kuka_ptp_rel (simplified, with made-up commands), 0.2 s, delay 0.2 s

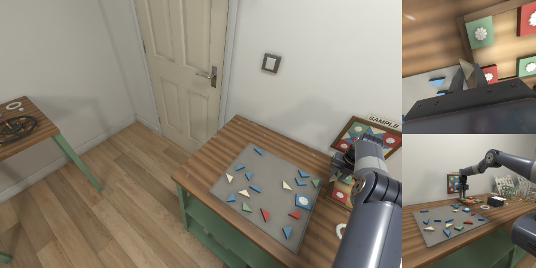R joints -2 81 21 0 77 -1, 745 27 64, 3 0 -100, 6 -100 0, 27. Torso joints 541. Base. Camera 5 206 771, 55 46 -70, 65 -76 0

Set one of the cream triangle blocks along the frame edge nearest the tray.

PTP_REL {A1 0.48, A2 0.89, A3 -1.43, A4 0.18, A5 0.55, A6 -1.46}
GRIP(22.2)
